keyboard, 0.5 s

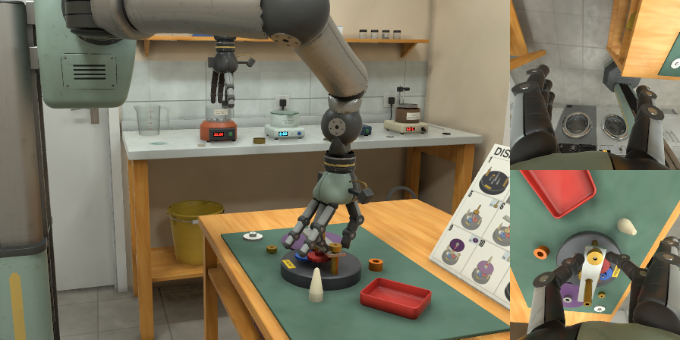R 161 369 1000, -1 100 0, -86 -1 -52, 32, tips 0 -25 144, 23 96 134, 0 24 146, -23 98 133. L -90 154 1670, 0 100 0, 28 0 -96, 126, tips 0 76 145, 23 -74 147, 0 -74 147, -23 -74 147. Base. Camera 1320, 0 22 98, 100 -1 0

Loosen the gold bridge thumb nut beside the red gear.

R> w1 e56 x8 thumb 0 4 0 index 0 1 -1 middle 0 -4 0 ring 0 3 -3
